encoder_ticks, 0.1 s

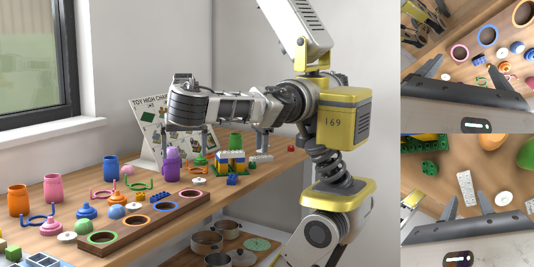R joints 80 68 -91 123 -99 83 1, 354 -262 58, 0 0 -100, 83 -56 0, 46. L joints 121 79 -112 133 -80 92 10, 308 292 170, 1 0 -100, 69 73 0, 107. Torso joints 375. Base. Camera -529 1320 545, 59 -78 -23, -80 -60 0
2955,2817,1008,3453,919,2992,2056,46,3426,2943,778,3559,1140,3099,2160,107,375,0,0,2048

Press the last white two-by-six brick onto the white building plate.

2921,2808,992,3435,884,2959,2055,46,3426,2943,778,3559,1139,3099,2161,107,375,0,0,2048
